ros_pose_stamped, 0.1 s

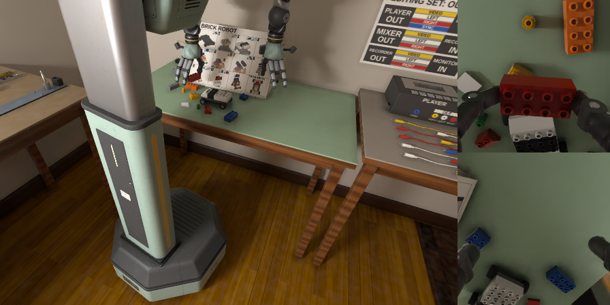R 461 -206 890, 1 0 -100, -66 -75 0, 100, tips 0 -59 145, 23 103 129, 0 58 147, -23 103 129. L 374 127 837, -1 -1 -100, 100 -10 -1, 57, tips 0 41 145, 23 -77 145, 0 -34 146, -23 -79 145. Base. Camera -510 -574 1299, 68 37 -63, 52 -85 7
right_pose: {position: {x: 0.4612, y: -0.2062, z: 0.8902}, orientation: {x: -0.936, y: 0.351, z: -0.003, w: 0.000}}
right_gripper: {position: 0.0995}
right_thumb: {thumb_x: 0.0000, thumb_y: -0.0594, thumb_z: 0.1452}
right_index: {index_x: 0.0230, index_y: 0.1028, index_z: 0.1289}
right_middle: {middle_x: 0.0000, middle_y: 0.0578, middle_z: 0.1467}
right_ring: {ring_x: -0.0230, ring_y: 0.1028, ring_z: 0.1288}
left_pose: {position: {x: 0.3738, y: 0.1267, z: 0.8371}, orientation: {x: 0.741, y: 0.671, z: -0.004, w: 0.000}}
left_gripper: {position: 0.0567}
left_thumb: {thumb_x: 0.0000, thumb_y: 0.0407, thumb_z: 0.1447}
left_index: {index_x: 0.0230, index_y: -0.0772, index_z: 0.1452}
left_middle: {middle_x: 0.0000, middle_y: -0.0337, middle_z: 0.1461}
left_ring: {ring_x: -0.0230, ring_y: -0.0788, ring_z: 0.1451}
base: {forward: 0.0000, left: 0.0000, turn_left: 0.000}

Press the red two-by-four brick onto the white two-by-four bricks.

right_pose: {position: {x: 0.4611, y: -0.2066, z: 0.8900}, orientation: {x: -0.936, y: 0.351, z: -0.003, w: 0.000}}
right_gripper: {position: 0.0997}
right_thumb: {thumb_x: 0.0000, thumb_y: -0.0598, thumb_z: 0.1451}
right_index: {index_x: 0.0230, index_y: 0.1023, index_z: 0.1289}
right_middle: {middle_x: 0.0000, middle_y: 0.0579, middle_z: 0.1466}
right_ring: {ring_x: -0.0230, ring_y: 0.1024, ring_z: 0.1289}
left_pose: {position: {x: 0.3689, y: 0.0680, z: 0.8364}, orientation: {x: 0.705, y: 0.709, z: -0.004, w: 0.000}}
left_gripper: {position: 0.0419}
left_thumb: {thumb_x: 0.0000, thumb_y: 0.0128, thumb_z: 0.1380}
left_middle: {middle_x: 0.0000, middle_y: 0.0075, middle_z: 0.1300}
left_ring: {ring_x: -0.0230, ring_y: -0.0787, ring_z: 0.1452}
base: {forward: 0.0000, left: 0.0001, turn_left: 0.000}
